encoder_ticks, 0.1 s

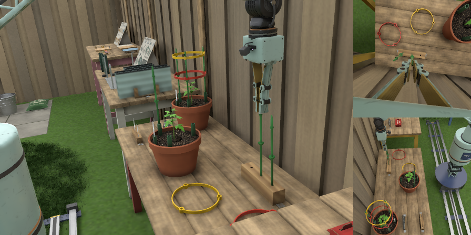R joints 89 51 83 0 46 1, 43 -905 334, 0 0 -100, 100 -1 0, 6. Torso joints 149. Base. Camera -845 -318 699, 90 -28 -35, -32 -94 -8
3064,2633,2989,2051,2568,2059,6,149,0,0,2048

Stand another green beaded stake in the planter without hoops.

3063,2604,2981,2051,2608,2060,0,149,0,0,2048
